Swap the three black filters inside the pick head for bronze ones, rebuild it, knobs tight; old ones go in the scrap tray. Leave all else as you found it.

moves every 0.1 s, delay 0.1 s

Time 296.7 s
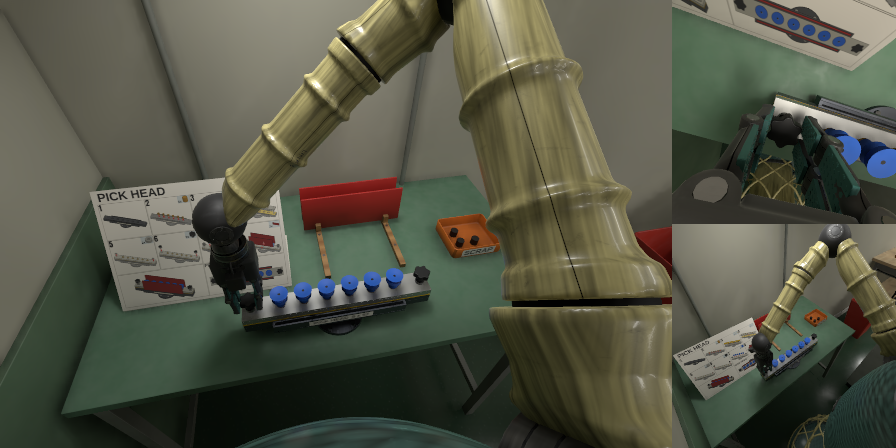C545 R453654348500600498600500501034e537512367 E478544

R498500502500552500500
R499500502500553500500
R499500502500551500500
R499500502501536499500
R499500502501519499500
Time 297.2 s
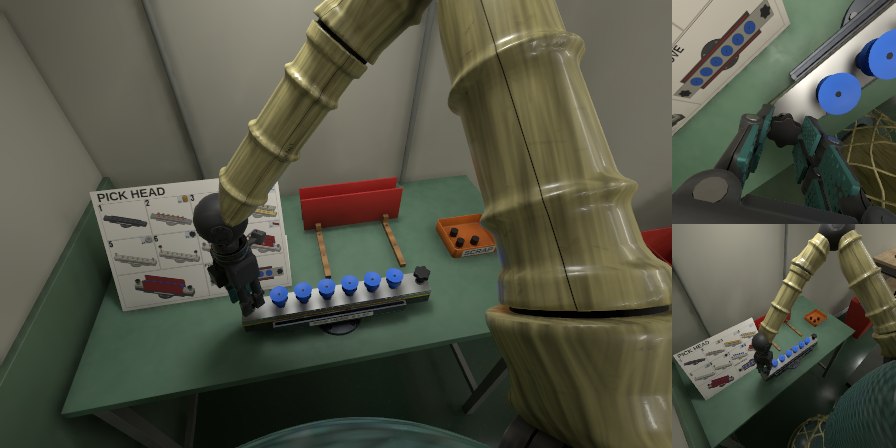C545 R453654348499600498558499419034e528502359 E478544

hold
R500500501500502500500
hold
hold
R500500500500500500500
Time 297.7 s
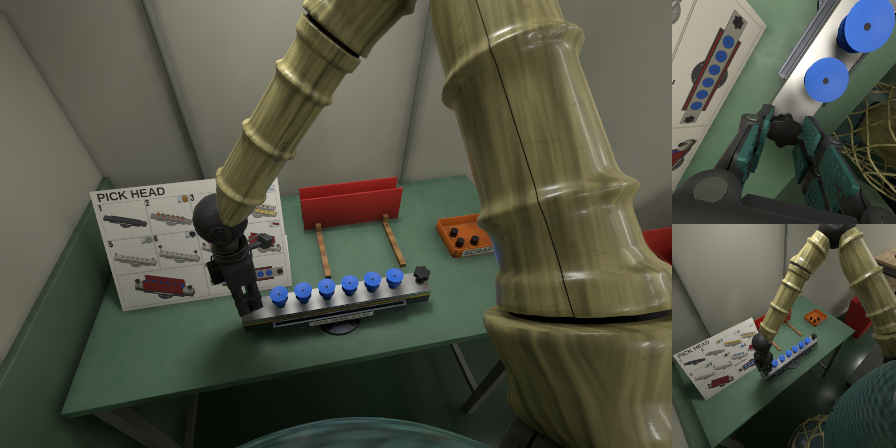C545 R453654348500600498548499412034e527501357 E478544

hold
hold
hold
R500500500500500500517
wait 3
R500500500500492500500
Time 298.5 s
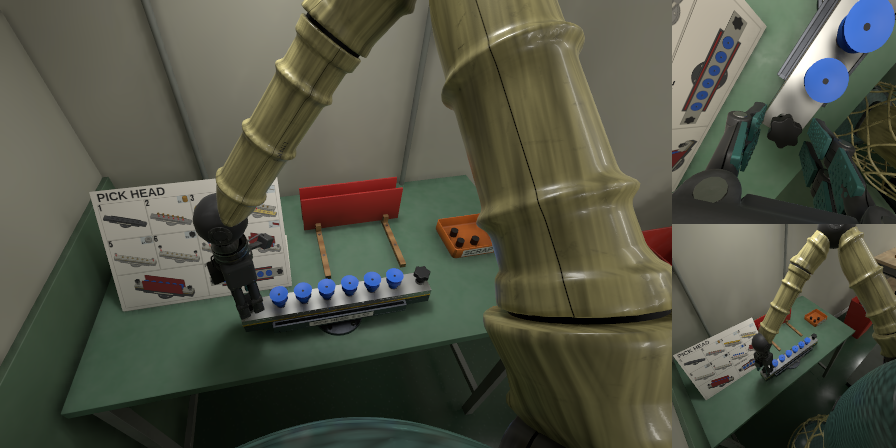C545 R453654348500600498548499412051e526501357 E478544

R499500500500472500500
R499500501500454500500
R501500501501448500500
R500500500500447500500
R499500499500447500500
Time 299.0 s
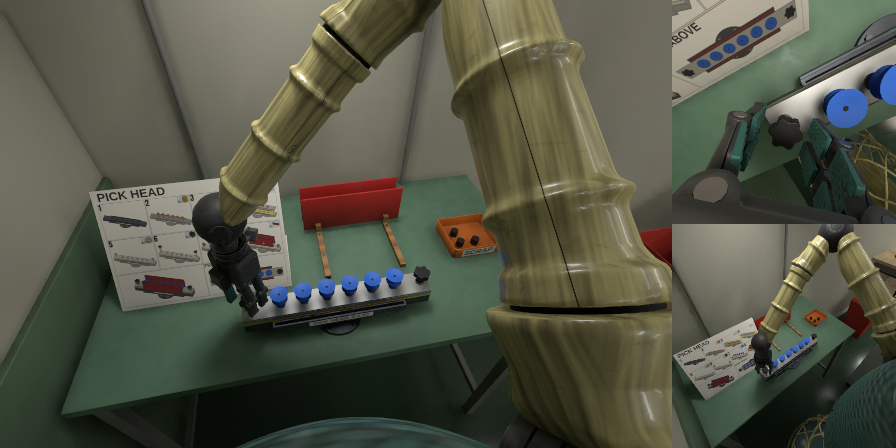C545 R452654348500600499593500464051e535510365 E478544

R500500500500447501500
R500500500500448501500
R500500500500449500500
R500500499500449500500
R500500500500449500500
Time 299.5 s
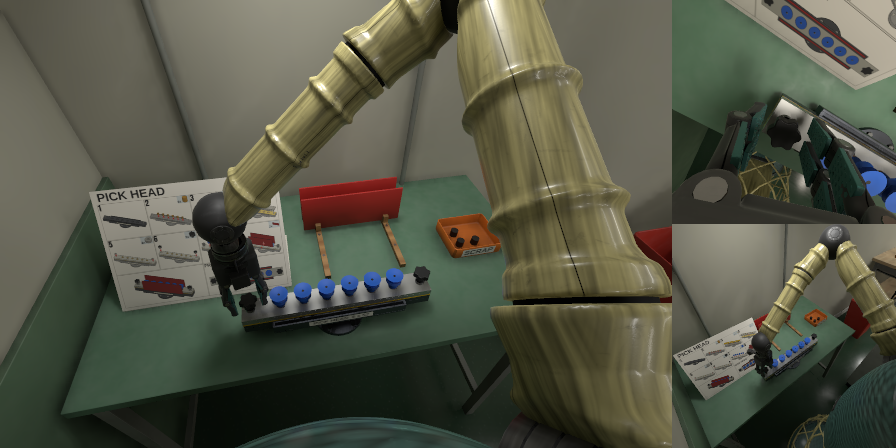C545 R452654348500600498580501560051e543520371 E478544

R500500500500450500500
R500500500500450501500
R499500500500449501500
R499501499500449500500
R500500500500450500500
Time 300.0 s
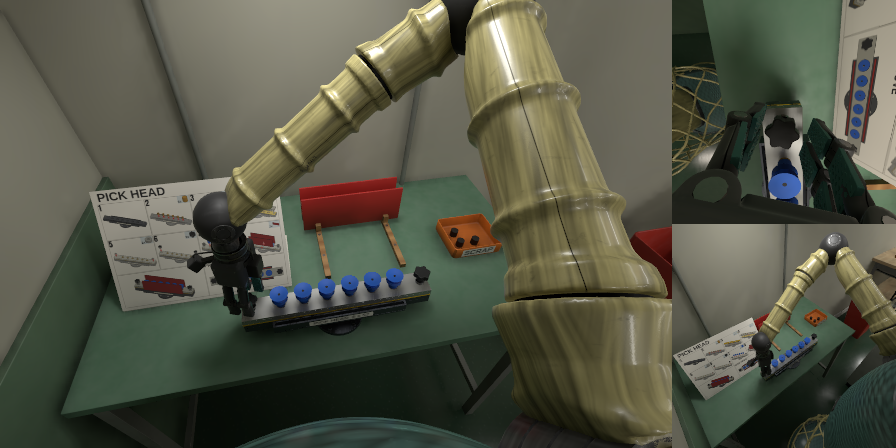C545 R452654348500600498495502600051e547527375 E478544

R500500500500450500500
R500500499500449500500
R500500499500449501500
R499500500500450501500
R500500500500450500500
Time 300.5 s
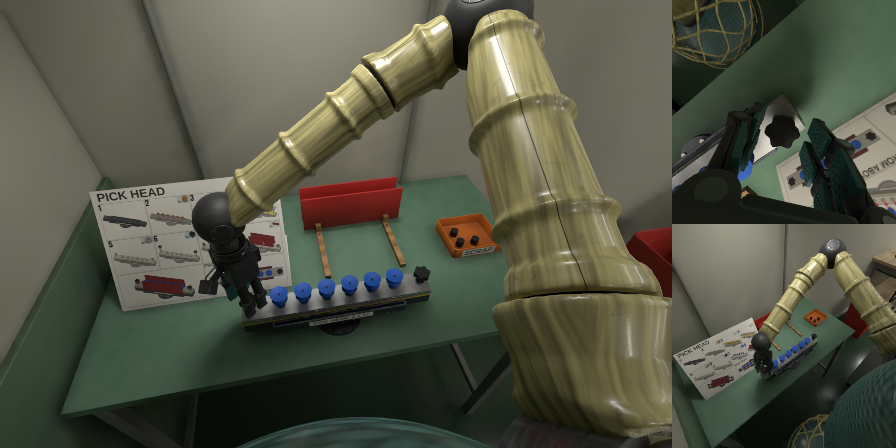C545 R452654348500600498414501552051e551533377 E478544

R500500500501449500500
R499500500501449500500e505511504
R500500499500450500500
R500500499500450500500
R500500500500449500500
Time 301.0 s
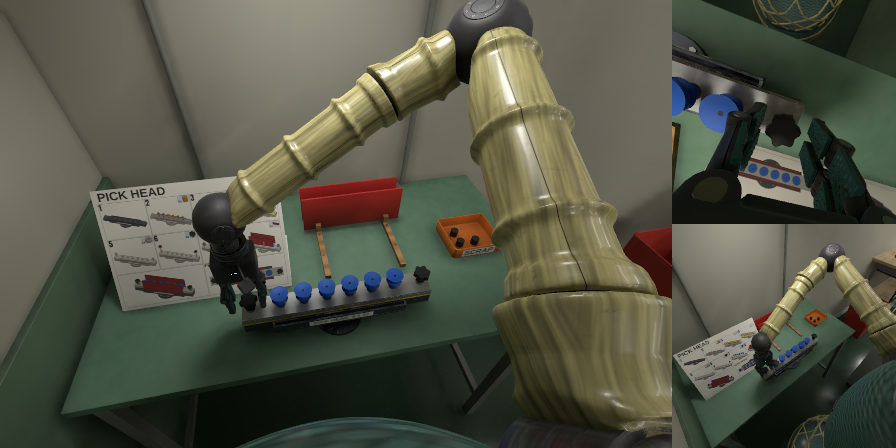C545 R452654348500600498409499458051e553537379 E478544

R500500500500453500500
R500500500500469500500
R500500500500485500460
R499500500500495500460
R499500499500499500460
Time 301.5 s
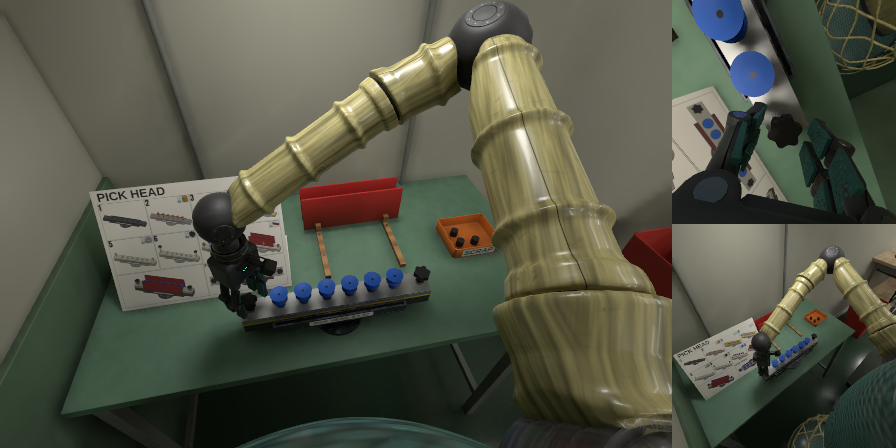C545 R452654348500600498449499414039e554539379 E478544

R500500500500500500465
hold
hold
R500500500500522500500
R500500500500544500500
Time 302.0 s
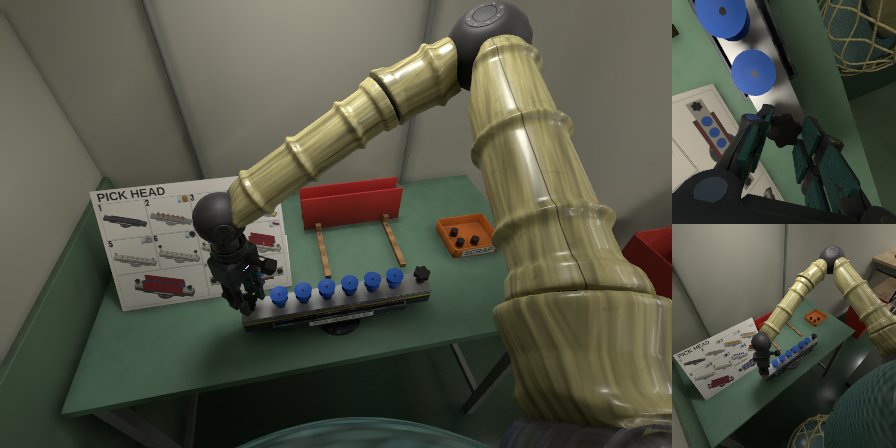C545 R452654348500600498438499422034e554539379 E478544

R500500500500550500500
R499500500500550500500e497495498
R499500499500550500500
R499500499500551500500
R499500499500551499500
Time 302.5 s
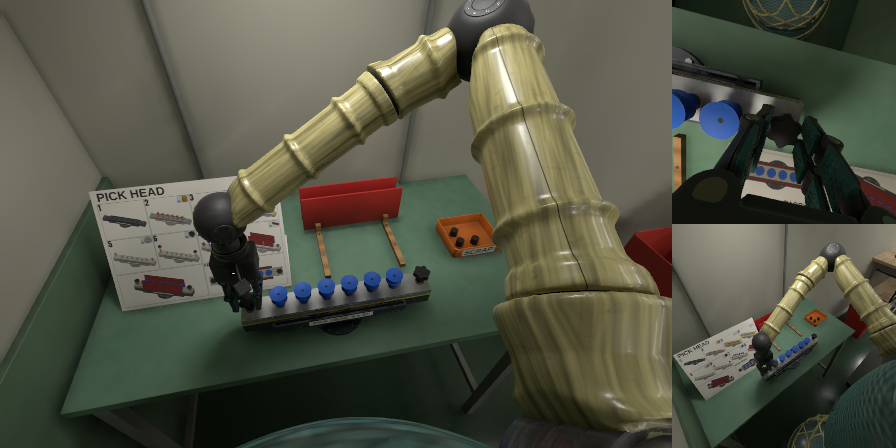C545 R452654348500600499400500507034e552534378 E478544

R498500499500550499500
R498500499499550500500
R498500499499551500500
R498500500499551499500
R497500500499550500500
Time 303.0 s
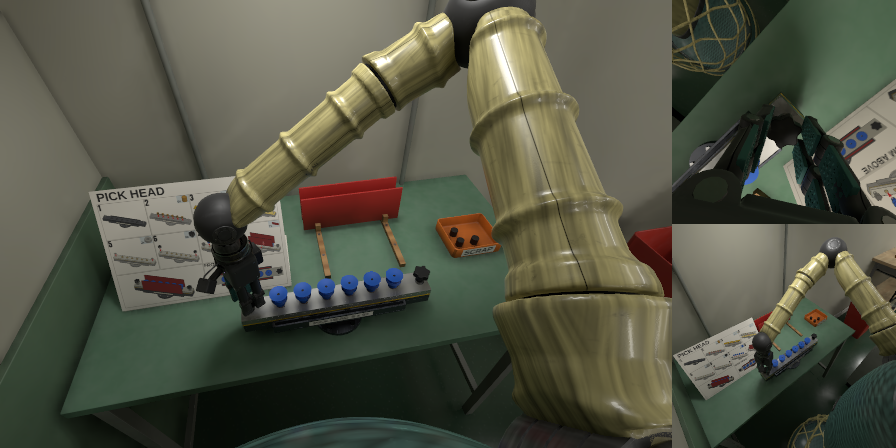C545 R453654348500600499450501586034e549529376 E478544

R497500500499550500500
R497500500499551500500e494492497
R497500500499551500500
R497500501499551500500
R497500501499546500500
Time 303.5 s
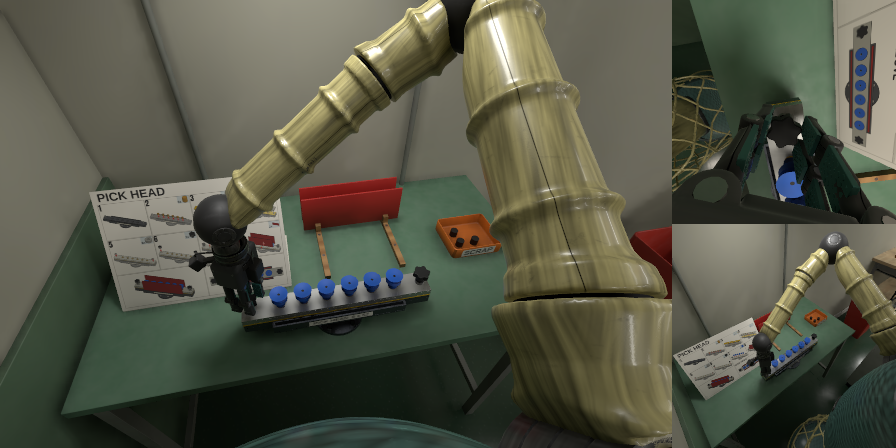C545 R453654348500600499543501590034e545523373 E478544

R497500501499534500500
R497500502499523500500
R497500502499519501500
R497500502500518501500
R497500502500518501500
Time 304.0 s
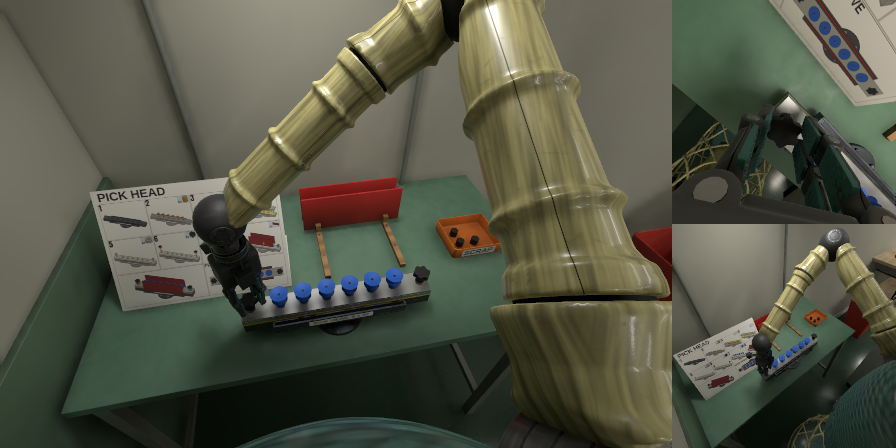C545 R453654348501600499581500559034e542520372 E478544

R497500502500518501500
R498500502500518501500
R498500502500519501500
R498500502500519501500
R498500502500518501500
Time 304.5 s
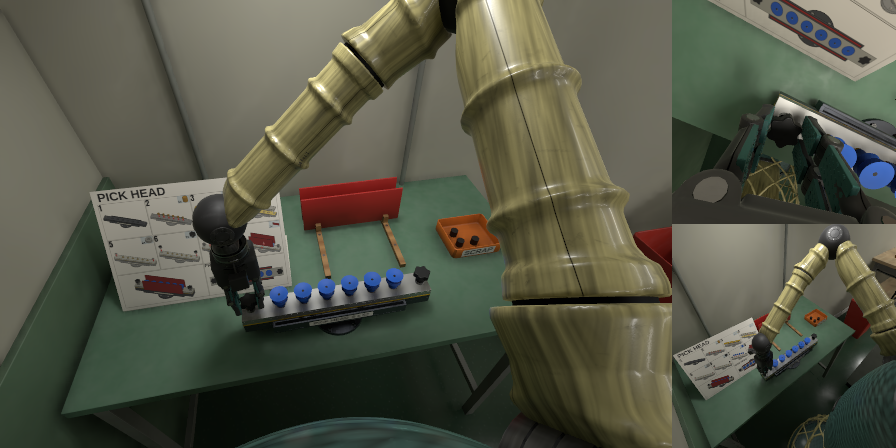C545 R453654348500600498596500528034e540517370 E478544

R498500502500518501500
R498500502500517501500
R498500502500513501500
R498500502500509501500
R498500502500508501500
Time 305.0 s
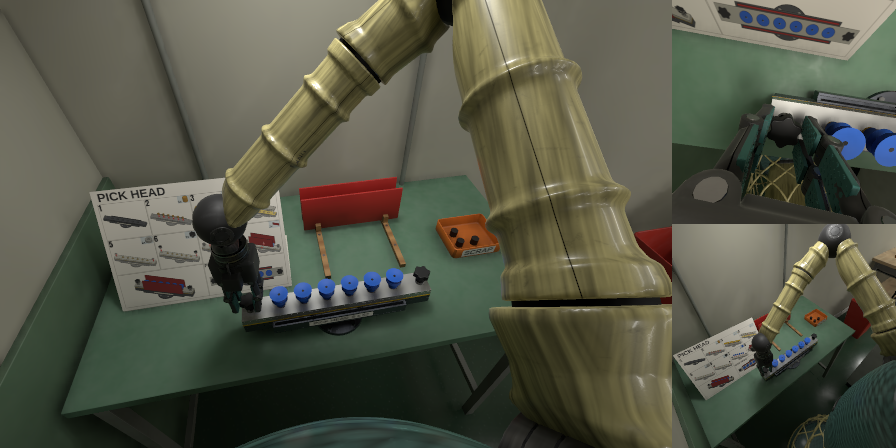C545 R453654348500600498600500504034e538514368 E478544

R498500502500508500500
R498500502500508500500
R499500500500499500500
hold
hold
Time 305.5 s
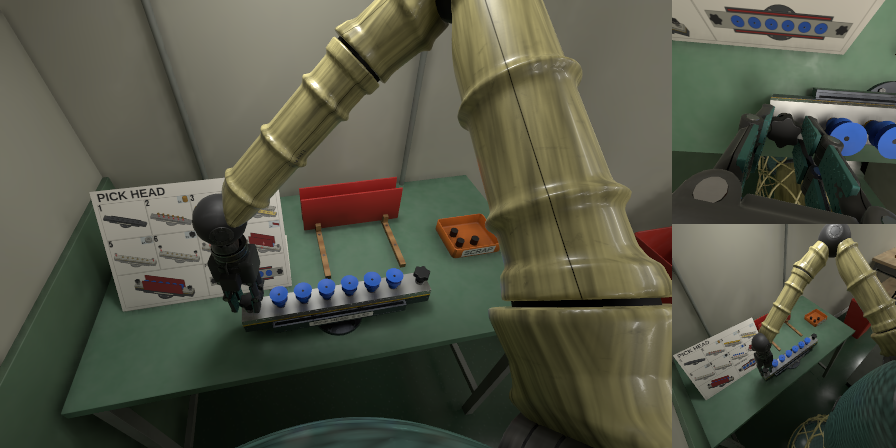C545 R453654348500600498600500498034e538514368 E478544

hold
hold
R499500500500498500517
hold
hold
hold
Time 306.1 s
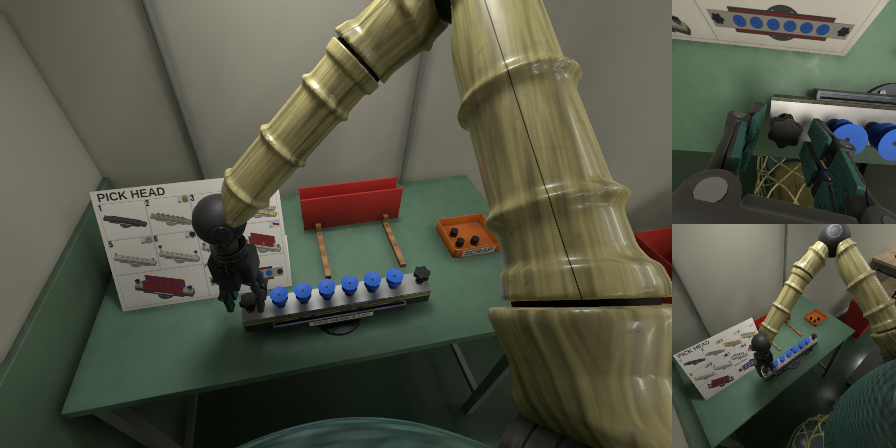C545 R453654348501600498600499499051e538514368 E478544

R501498500
R502486502500498500500
R504475506500496500500
R511478515500491500497
R518486525500485500496
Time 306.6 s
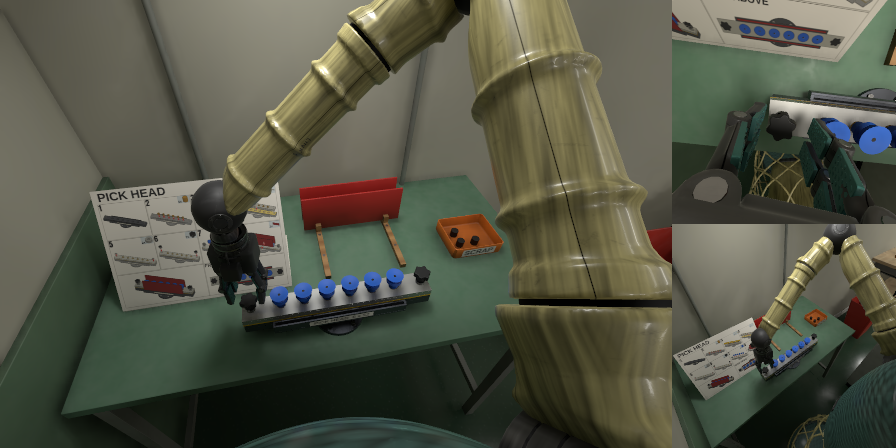C545 R455646352500600498600500507048e546512367 E478544

R524492535500479500500
R529495542500475500500
R531496544500474500500
R532496544500473500495
R531496545500473500500
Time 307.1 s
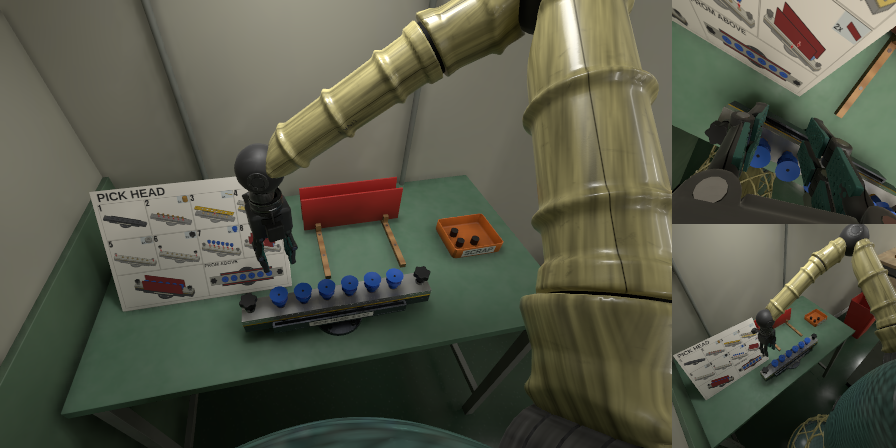C545 R470643374500600498586501551042e571520370 E478544

R531497545500473500500
R532497545501473499500
R532496545501473499496
R531495545501473500500
R531495545501473500500
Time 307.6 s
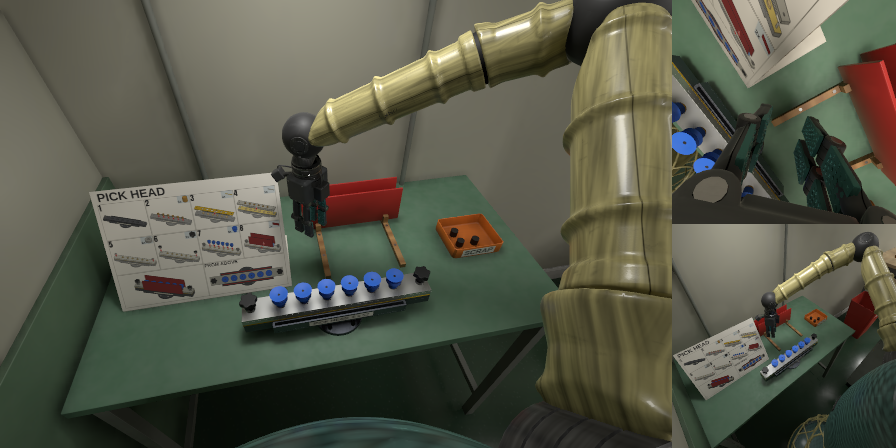C545 R488641399500600498549502587038e591529369 E478544

R531496545500473500500
R530496545500473500495
R530495544501473500500
R529496542501474499500
R526499536501477499500
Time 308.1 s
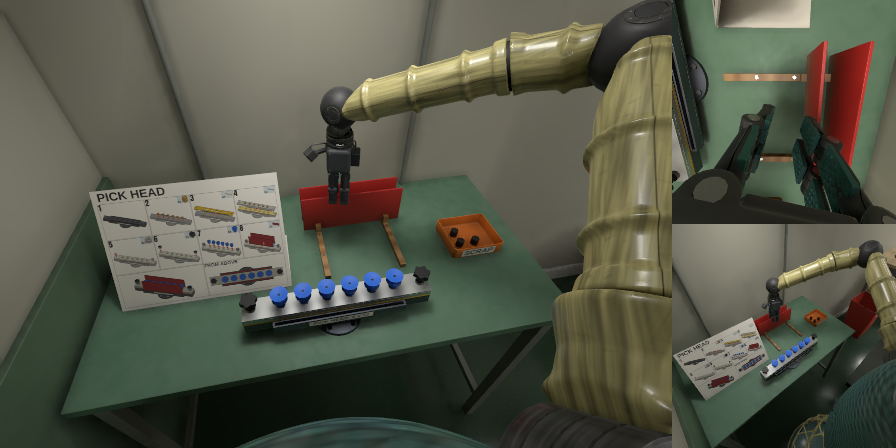C545 R505639424500600498500502600033e601538368 E478544

R520502529501482500500
R512510518501489500500
R505516508501494500500
R500511503
hold
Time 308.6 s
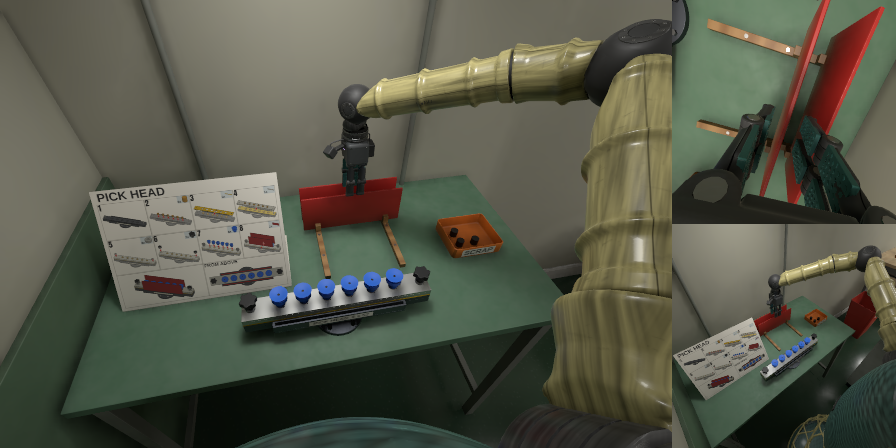C545 R511644433500600499480501598033e603543368 E478544

hold
R500500499
R500500499
hold
R499499499
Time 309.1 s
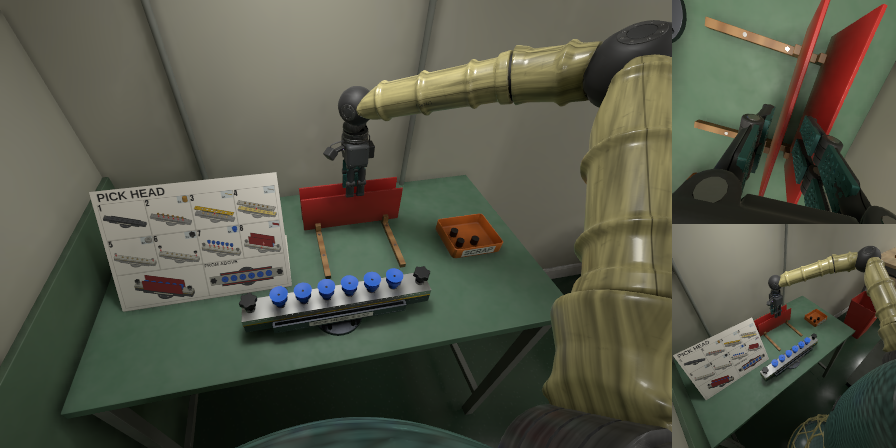C545 R511644433500600499480501598033e603543368 E478544

hold
R499499499
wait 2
R500511500
R500522501
R500523501
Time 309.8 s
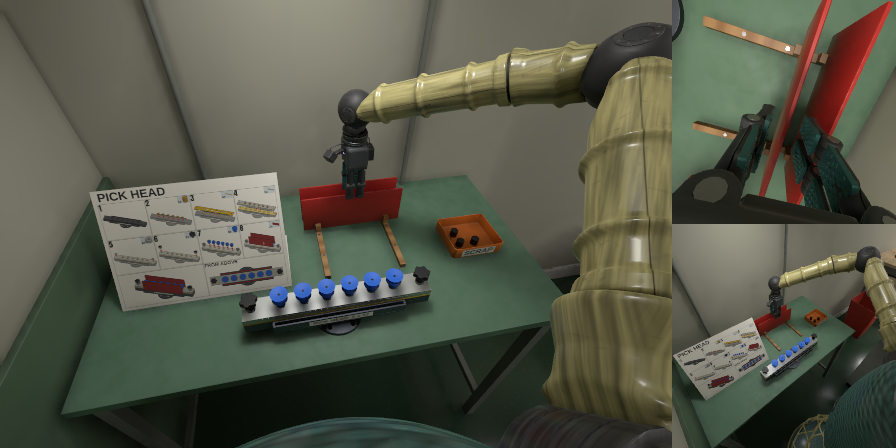C545 R511649433500600499480501598033e602545370 E478544

R499517500
R500510499
R499504499
hold
hold
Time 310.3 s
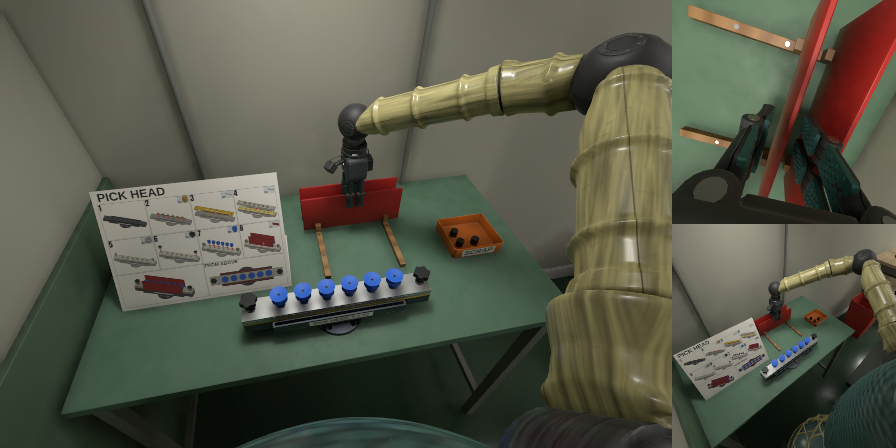C545 R511654433500600499480501598033e601547371 E478544

R500499500500500500467
hold
hold
hold
hold
